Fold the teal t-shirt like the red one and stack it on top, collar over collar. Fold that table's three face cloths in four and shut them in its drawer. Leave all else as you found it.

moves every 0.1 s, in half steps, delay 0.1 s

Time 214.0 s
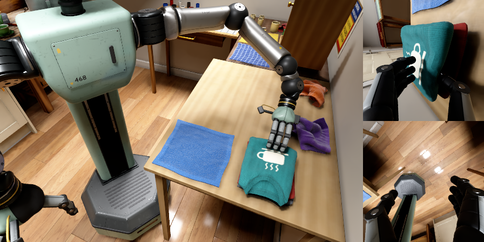C544 R425622299500600500417500444113t500434645i523564647m500564647r477564647e355534316 L588653379468561428525579556034t500527645i523475647m500475647r477475647e557576482

L510506528
L513504535
L514500536
L514496536
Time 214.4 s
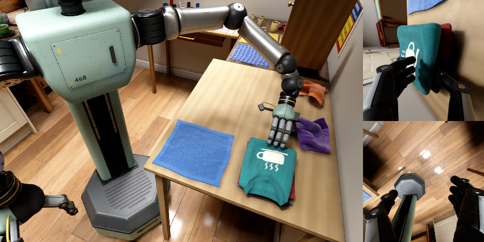C544 R425622299500600500417500444113t500434645i523564647m500564647r477564647e355534316 L591654385468561428525579556034t500527645i523475647m500475647r477475647e557576484

L514492536
L513490535503500499500
L507480529512500493500
L499472523522500488500
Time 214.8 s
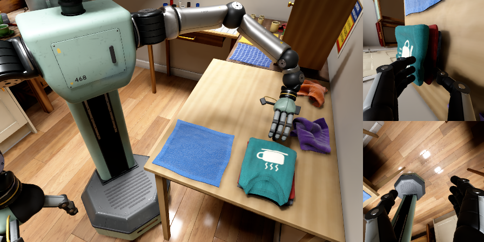C544 R425622299500600500417500444113t500434645i523564647m500564647r477564647e355534316 L594653392468562428525579556034t500527645i523475647m500475647r477475647e556576487

L492464519525500488500
L490460518523502491500
L489460517520502492500
L488460514517500492500
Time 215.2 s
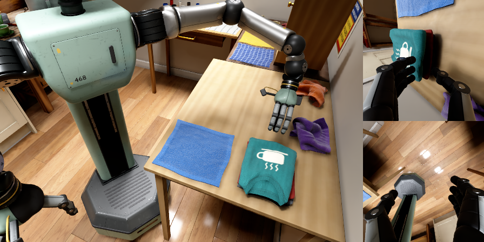C544 R425622299500600500417500444113t500434645i523564647m500564647r477564647e355534316 L593646397473576441531565569034t500527645i523475647m500475647r477475647e555573489

L491468510513500495500
L493476507509500497500
hold
hold
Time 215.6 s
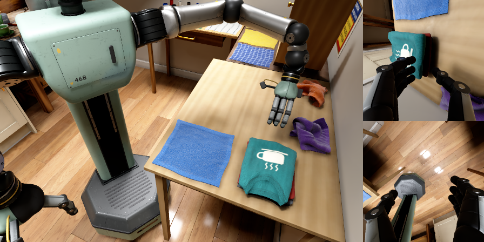C544 R425622299500600500417500444113t500434645i523564647m500564647r477564647e355534316 L592640399477582447533558575034t500527645i523475647m500475647r477475647e555572489

L497498501
hold
hold
B499499507
B497498520
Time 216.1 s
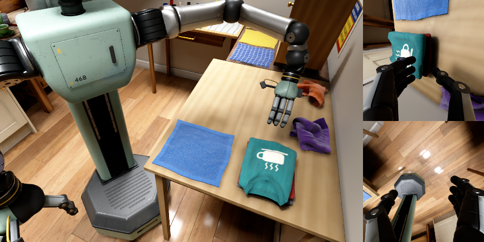C544 R426622299500600500417500444113t500434645i523564647m500564647r477564647e355534316 L592640400476582448533558575034t500527645i523475647m500475647r477475647e555572489

B496497535
B494497547
B493496557
B492495565
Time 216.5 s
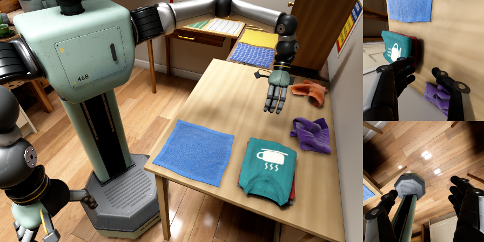C544 R439622302500600500424500435113t500434645i523564647m500564647r477564647e365534312 L593640421483582445524557578034t500527645i523475647m500475647r477475647e547572503

B491494571
B491494574
B491493573
B492494569
